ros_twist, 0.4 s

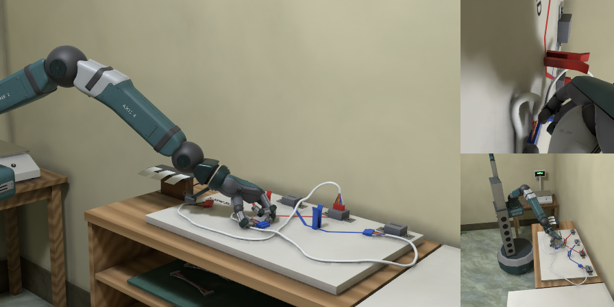R 199 -767 24, -41 -64 -65, 83 -55 3, 18, tips 15 22 107, 17 66 108, 6 44 74. Base. Camera -1012 -1205 505, 89 39 -24, 40 -92 2

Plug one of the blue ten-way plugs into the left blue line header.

twist: {linear: {x: 0.002, y: -0.001, z: 0.000}, angular: {x: 0.00, y: 0.00, z: 0.01}}
gripper: {position: 0.000}
thumb: {thumb_x: 0.000, thumb_y: 0.005, thumb_z: -0.002}
index: {index_x: 0.003, index_y: -0.006, index_z: -0.002}
middle: {middle_x: 0.000, middle_y: 0.000, middle_z: 0.000}
cmd_vel: {linear: {x: 0.000, y: 0.000}, angular: {z: 0.000}}
